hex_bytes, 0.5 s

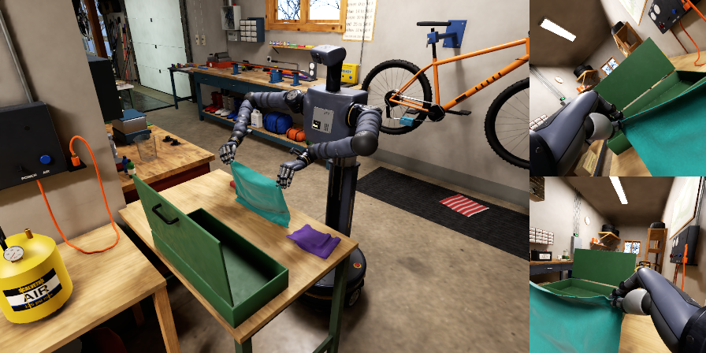R -187 676 1471, 15 60 -79, -57 -60 -56, 0, tips 15 43 125, 23 52 126, 6 49 127, -13 47 122, -28 49 110. L 53 675 1210, -41 80 -44, 61 59 52, 0, tips 14 -48 123, 24 -54 127, 3 -46 124, -12 -47 122, -28 -49 109. Base. Camera 926, -1 46 89, 100 2 0

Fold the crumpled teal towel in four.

6BC8FC94C858807832FFD80080080080080080080080080080080080080080080080F7039C57B97FA808FFF800800800800800800800800800800800800800800800800800800
